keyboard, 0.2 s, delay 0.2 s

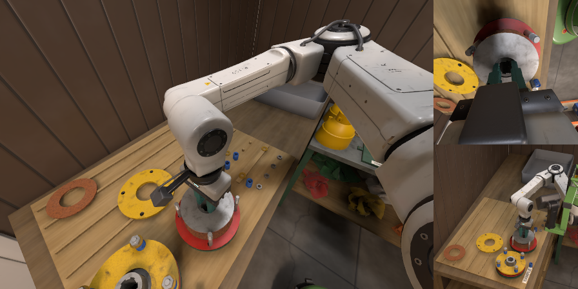R -23 370 182, 0 100 0, 78 0 -63, 24. Base. Camera 1302, 0 70 72, 100 0 0

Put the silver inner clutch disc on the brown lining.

> x10
